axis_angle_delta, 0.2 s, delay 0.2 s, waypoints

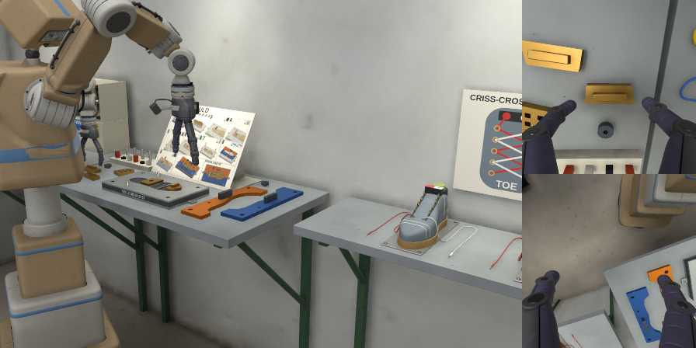R 327 -343 255, 0 0 -100, 0 100 0, 126, tips 0 -74 146, 0 74 147. L 245 524 47, 0 1 -100, -44 90 0, 88, tips 0 52 146, 0 -52 147. Base. Camera -139 -1639 593, 45 85 -28, 88 -47 0

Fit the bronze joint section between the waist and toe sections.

right position: 0.0 0.0 0.0; rotation: 0.76 -0.65 -0.07 0.1
left position: 0.0 0.0 -0.6; gripper: 8.8; index: 0.0 -0.1 0.0
base: 0.0 0.0 0.0
